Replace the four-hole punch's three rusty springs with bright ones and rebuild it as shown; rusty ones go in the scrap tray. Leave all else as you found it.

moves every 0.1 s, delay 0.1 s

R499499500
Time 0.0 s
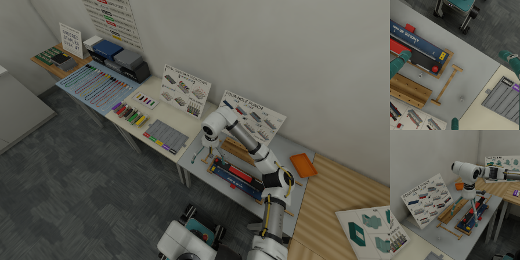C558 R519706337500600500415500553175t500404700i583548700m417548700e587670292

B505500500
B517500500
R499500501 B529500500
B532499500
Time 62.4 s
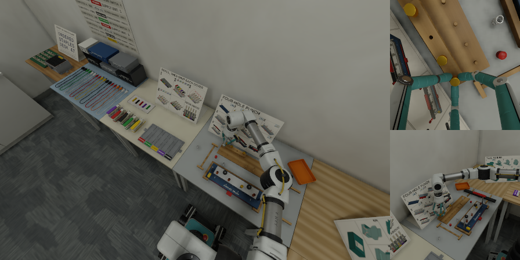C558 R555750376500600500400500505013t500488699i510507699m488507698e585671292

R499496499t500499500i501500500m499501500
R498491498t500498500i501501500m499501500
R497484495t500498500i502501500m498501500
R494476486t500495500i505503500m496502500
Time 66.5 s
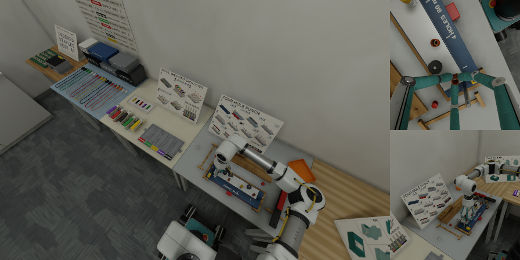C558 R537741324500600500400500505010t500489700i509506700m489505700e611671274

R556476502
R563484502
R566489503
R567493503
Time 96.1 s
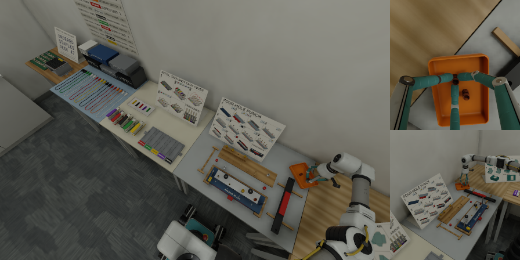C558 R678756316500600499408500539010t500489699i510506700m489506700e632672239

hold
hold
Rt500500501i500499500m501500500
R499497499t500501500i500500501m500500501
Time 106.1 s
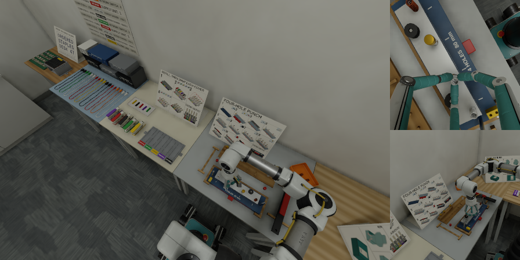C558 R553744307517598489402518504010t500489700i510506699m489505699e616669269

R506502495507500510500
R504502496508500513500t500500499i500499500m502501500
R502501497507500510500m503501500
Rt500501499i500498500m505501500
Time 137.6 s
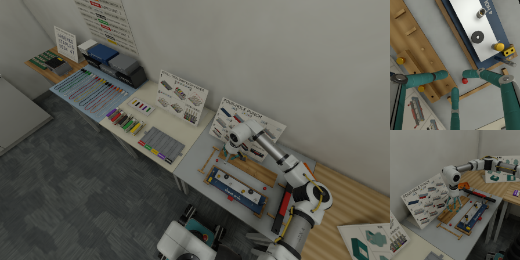C558 R553733344499600499400499506032t500478699i519512700m481511700e610664276

R529522548
R522523537
R514520525
R507514513
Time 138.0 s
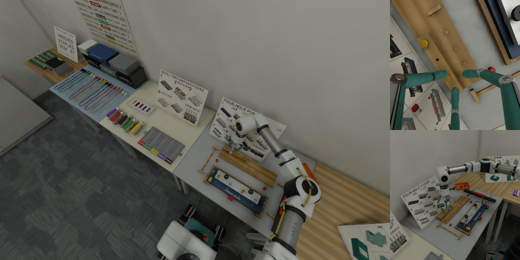C558 R563740360499600499400499506032t500477699i519512700m481511700e604666281

hold
hold
hold
hold
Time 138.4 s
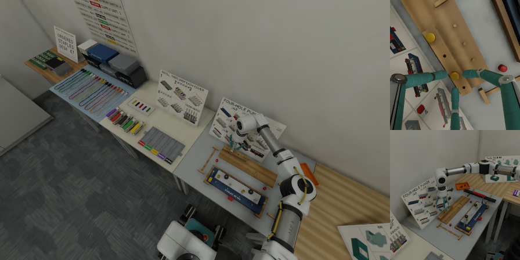C558 R566743364500600500400500505032t500477699i519512700m481511700e602668282

R499504500
R499510500
R499515500
R499516499
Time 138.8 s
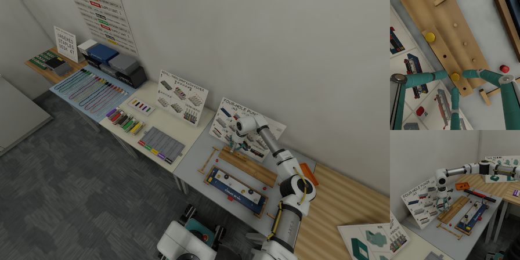C558 R566746364500600500400500505032t500477699i519512700m481511700e602668282

R499512499
hold
hold
R498499500
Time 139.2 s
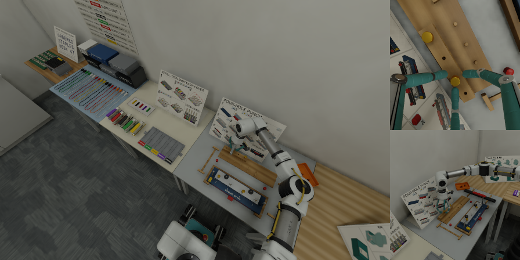C558 R566750364500600500400500505032t500477699i519512700m481511700e602671282

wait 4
R499498500
hold
hold
Rt500504501i495497500m505497500
hold
Rt500505500i495497500m505497500
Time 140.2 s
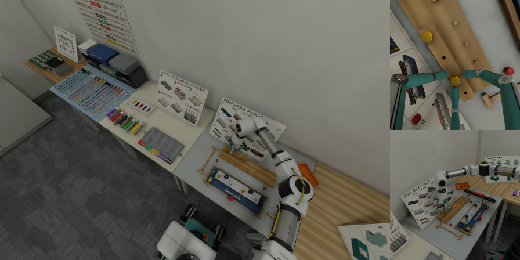C558 R566749364500600500400500505027t500480700i517510700m483510700e601671282

Rt500502499i499499499m501499499
Rt500509497i490494496m509494496
Rt500502500i498498500m502499500
Rt500504499i494497498m505497498
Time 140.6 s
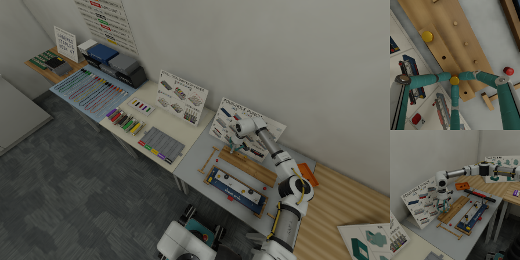C558 R566749364500600500400500505015t500485698i511507698m488507698e601671282

Rt500513495i483490493m517490493
Rt500523490i471483485m529483485
Rt500524490i470482484m530483485
Rm530482485
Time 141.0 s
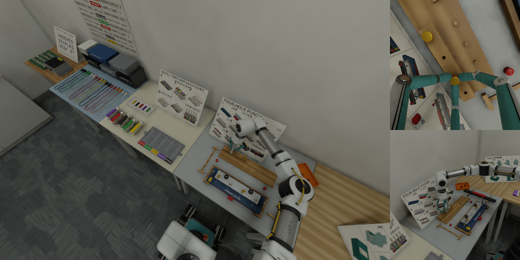C558 R566749364500600500400500505012t500487697i510507698m490506698e601671282

Rt500522491
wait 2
R499496499
R499493499
R498490499
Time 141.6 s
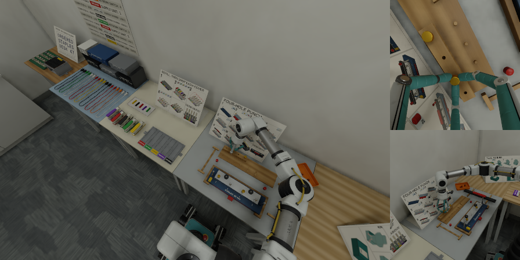C558 R566749364500600500400500505011t500488697i510507698m490506698e601671282

R498488500
R499488500
R499487499
R499487499
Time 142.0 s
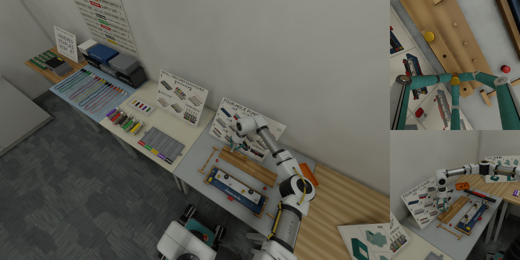C558 R566746364500600500400500505011t500488697i510507698m490506698e602669282

R498485498
R497481492
R495476483
R492474467
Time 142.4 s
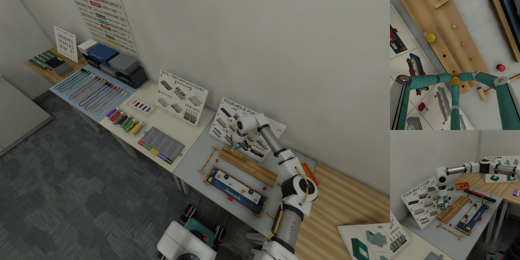C558 R565740362500600500400500505011t500488697i510507698m490506698e603667281

R489475454
R487478444
R486482440
R486486438
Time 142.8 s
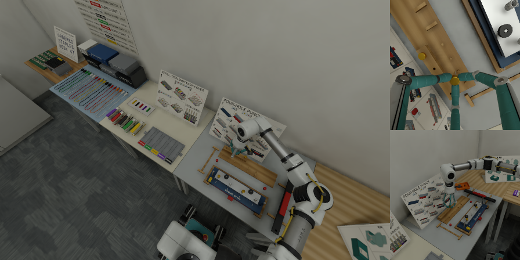C558 R562733347500600501400500505011t500488697i510507698m490506698e611664275

R485489437
R485491436t500521492i470481484m529481484
R485494436
R486497439e517499475
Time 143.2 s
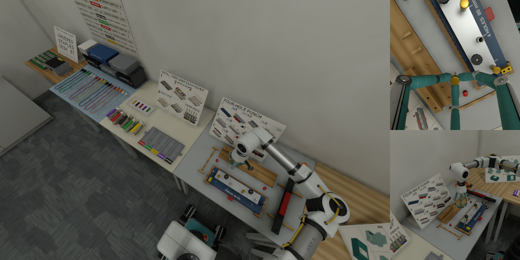C558 R558729327500600501400500506011t500487697i510506698m490506698e620663265

R487501445
R489505457
R492509470
R495507484
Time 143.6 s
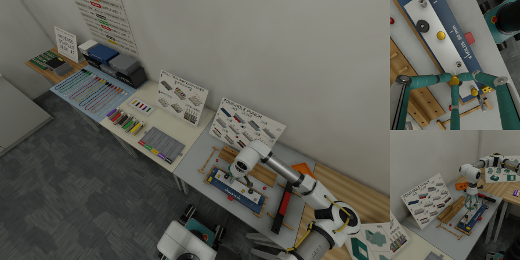C558 R554730310500600501400500506011t500487697i510506698m490506698e625663258

hold
hold
hold
hold
R499500500
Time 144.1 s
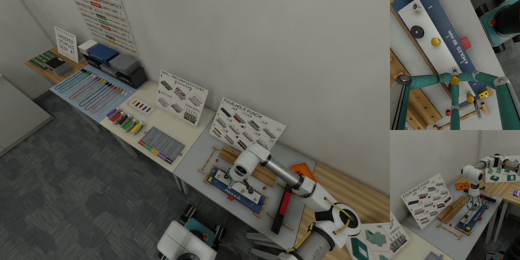C558 R553732307500600500400500506011t500487697i510506698m490506698e626664257

R498502500
R498504500
R498506499
R498506499
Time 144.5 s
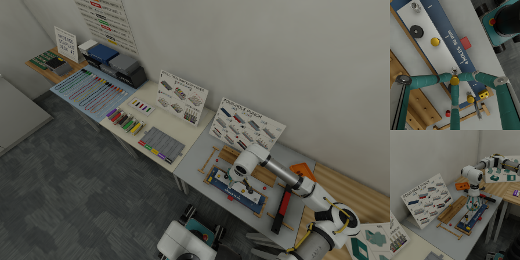C558 R553733307500600500400500505011t500487697i510506698m490506698e626665257

R498506499
R498506500
R499506500
R499506500
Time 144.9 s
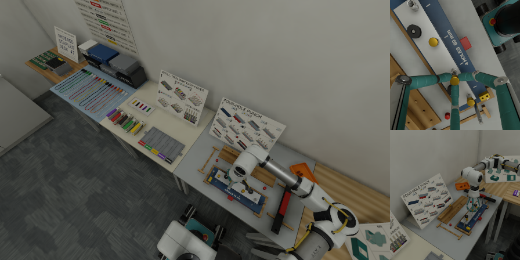C558 R553735307500600500400500505011t500487697i510506698m490506698e626666257

R499506500
R499507500
R498507500i471480484
R498507499
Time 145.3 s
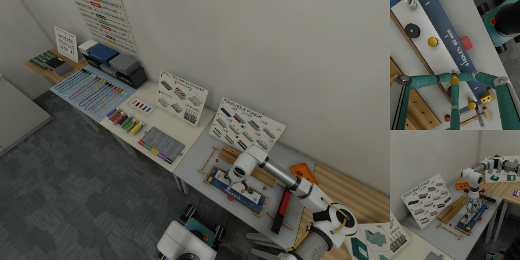C558 R553738307500600500400500505011t500487697i510506698m490506698e626668256

R499506499
R499506499
R499506499
R499506500
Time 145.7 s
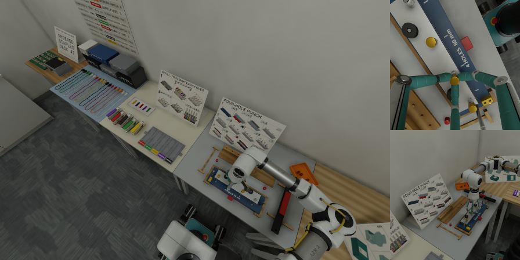C558 R553740307500600500400500505011t500487698i510506698m490506698e626669256

R499506500
R499504500
hold
hold
